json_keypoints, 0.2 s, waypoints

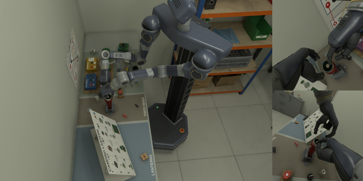R 435 -252 173, 2 27 -96, 75 64 19, 0, tips 33 78 95, 28 109 121, 6 40 64, -10 37 59, -22 37 55. L 501 -175 211, 3 -2 -100, -79 61 -4, 50, tips 15 -14 124, 24 -79 125, 6 -80 126, -10 -40 66, -21 -39 59. Base. Camera 871 578 1379, -38 -45 -81, -77 64 0
{"right": {"points": [432.5, -284.2, 288.9, 427.1, -258.8, 171.4, 442.1, -246.1, 175.1], "thumb": [32.7, 78.2, 94.9], "index": [28.4, 109.5, 121.1], "middle": [5.5, 40.1, 63.8], "ring": [-9.8, 37.4, 58.6], "little": [-21.7, 37.2, 54.8]}, "left": {"points": [498.0, -172.3, 330.5, 473.7, -153.6, 209.3, 529.3, -196.8, 212.0], "thumb": [15.4, -13.9, 124.2], "index": [23.9, -79.1, 125.5], "middle": [6.0, -79.6, 125.5], "ring": [-9.6, -39.9, 66.1], "little": [-21.2, -39.1, 59.2]}, "base": [0.0, 0.0, 0.000]}

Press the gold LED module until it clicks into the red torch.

{"right": {"points": [437.3, -278.6, 279.6, 432.3, -253.2, 162.0, 447.3, -240.5, 165.8], "thumb": [33.5, 77.7, 95.7], "middle": [5.5, 40.1, 63.7], "ring": [-9.8, 37.6, 59.3], "little": [-21.4, 37.2, 54.7]}, "left": {"points": [497.9, -172.5, 330.6, 473.7, -153.8, 209.3, 529.1, -196.9, 212.0], "thumb": [15.5, -14.1, 124.2], "index": [23.9, -79.2, 125.5], "middle": [5.9, -79.7, 125.5], "ring": [-9.7, -39.8, 66.1], "little": [-21.5, -39.6, 58.8]}}
